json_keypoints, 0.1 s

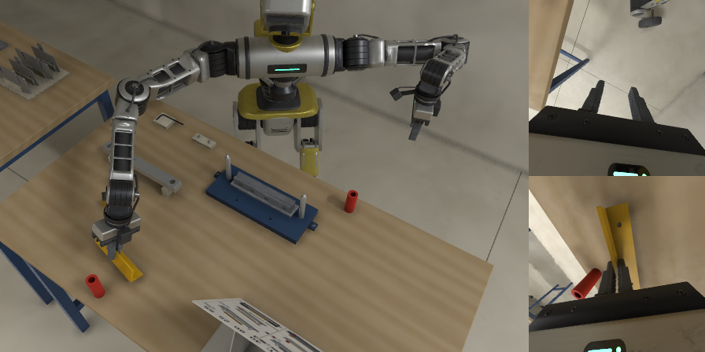R 584 -501 46, 22 -26 -94, -61 71 -34, 6. L 300 360 172, 0 0 -100, -94 34 0, 44. Base. Camera 1230 -165 1119, -64 6 -77, 7 100 1
{"right": {"points": [557.3, -469.8, 158.3, 591.9, -510.5, 50.1, 576.1, -492.1, 41.2]}, "left": {"points": [299.6, 360.1, 292.2, 269.6, 370.8, 172.2, 329.7, 349.2, 172.3]}, "base": [0.0, 0.0, 0.000]}

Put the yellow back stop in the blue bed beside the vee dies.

{"right": {"points": [556.8, -469.6, 160.3, 589.8, -508.3, 51.1, 577.6, -494.0, 44.2]}, "left": {"points": [299.2, 360.5, 292.3, 269.3, 371.2, 172.2, 329.4, 349.6, 172.3]}, "base": [0.1, -0.1, 0.000]}
